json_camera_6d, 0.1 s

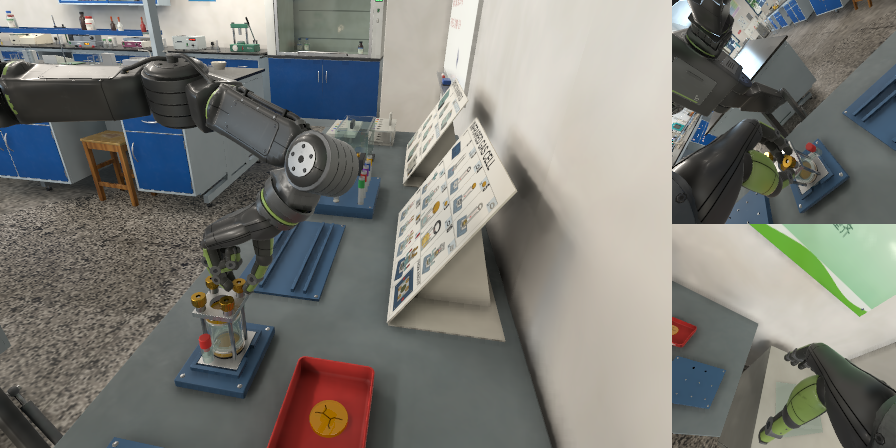R -298 16 55, -2 88 48, 90 22 -38, 96, tips 15 -12 123, 21 106 124, 4 106 125, -13 107 122, -28 104 102. L -136 82 545, -13 91 40, 95 23 -21, 15, tips 14 -32 124, 24 -65 126, 6 -59 123, -10 -43 56, -22 -42 51. Base. Camera 467, 1 -88 -48
{"right": {"position": [-0.298, 0.016, 0.055], "rotation": [0.439, -0.425, 0.792, 0.898, 0.223, -0.379], "gripper": 0.096, "thumb": [0.015, -0.012, 0.123], "index": [0.021, 0.106, 0.124], "middle": [0.004, 0.106, 0.125], "ring": [-0.013, 0.107, 0.122], "little": [-0.028, 0.104, 0.102]}, "left": {"position": [-0.136, 0.082, 0.545], "rotation": [0.280, -0.357, 0.891, 0.951, 0.228, -0.208], "gripper": 0.015, "thumb": [0.014, -0.032, 0.124], "index": [0.024, -0.065, 0.126], "middle": [0.006, -0.059, 0.123], "ring": [-0.010, -0.043, 0.056], "little": [-0.022, -0.042, 0.051]}, "base": [0.000, 0.000, 0.000]}

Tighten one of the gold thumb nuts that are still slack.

{"right": {"position": [-0.298, 0.015, 0.055], "rotation": [0.439, -0.426, 0.791, 0.898, 0.223, -0.378], "gripper": 0.096, "thumb": [0.015, -0.012, 0.123], "index": [0.021, 0.106, 0.124], "middle": [0.004, 0.106, 0.125], "ring": [-0.013, 0.107, 0.122], "little": [-0.028, 0.104, 0.102]}, "left": {"position": [-0.136, 0.082, 0.545], "rotation": [0.278, -0.359, 0.891, 0.952, 0.225, -0.206], "gripper": 0.026, "thumb": [0.015, -0.026, 0.124], "index": [0.024, -0.068, 0.126], "middle": [0.006, -0.067, 0.125], "ring": [-0.010, -0.040, 0.061], "little": [-0.021, -0.040, 0.055]}, "base": [0.000, 0.000, 0.000]}
